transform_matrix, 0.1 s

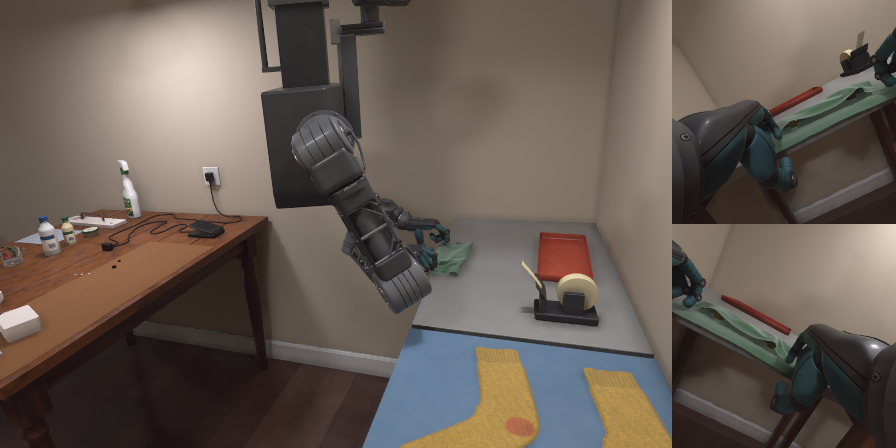R 287 33 -10, 55 -2 -84, 80 -28 53, 20, tips 17 23 107, 17 71 108, 6 44 75, -10 40 66. L 358 208 -8, 44 -34 -83, -79 29 -54, 20, tips 17 -22 106, 17 -71 108, 6 -44 74, -10 -41 66. Base. Camera 96 -1162 561, -4 95 -32, 100 2 -8
right matrix: 0.243 0.800 0.549 0.287 0.961 -0.277 -0.022 0.033 0.134 0.533 -0.836 -0.010; gripper: 0.020; thumb: 0.017 0.023 0.107; index: 0.017 0.071 0.108; middle: 0.006 0.044 0.075; ring: -0.010 0.040 0.066
left matrix: -0.420 -0.791 0.445 0.358 -0.897 0.285 -0.339 0.208 0.141 -0.541 -0.829 -0.008; gripper: 0.020; thumb: 0.017 -0.022 0.106; index: 0.017 -0.071 0.108; middle: 0.006 -0.044 0.074; ring: -0.010 -0.041 0.066
base: 0.000 0.000 0.000

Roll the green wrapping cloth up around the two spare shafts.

right matrix: 0.235 0.766 0.599 0.290 0.963 -0.266 -0.038 0.029 0.130 0.586 -0.800 -0.013; gripper: 0.019; thumb: 0.017 0.023 0.106; ring: -0.010 0.040 0.067
left matrix: -0.427 -0.757 0.494 0.364 -0.895 0.277 -0.349 0.208 0.127 -0.592 -0.796 -0.010; gripper: 0.019
